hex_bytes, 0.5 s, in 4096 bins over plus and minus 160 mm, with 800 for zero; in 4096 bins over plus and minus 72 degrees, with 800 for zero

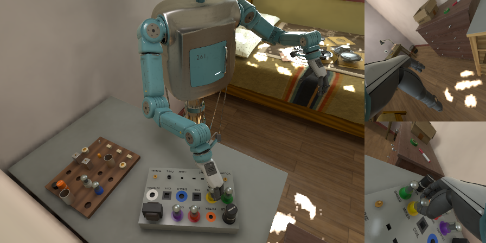R 91 707 368, 2 100 -3, 37 -3 -93, 19, tips 15 30 124, 24 64 125, 7 65 124. L 614 611 854, 0 100 0, -47 0 88, 96, tips 15 12 123, 21 -106 124, 4 -106 125. Base. Camera 816, -2 70 72, 100 3 0

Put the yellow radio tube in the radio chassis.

80982F71C800800800BAA7DC67189181F8D583B80A8D6843800800800800800800000800800800800800800800800800800800800
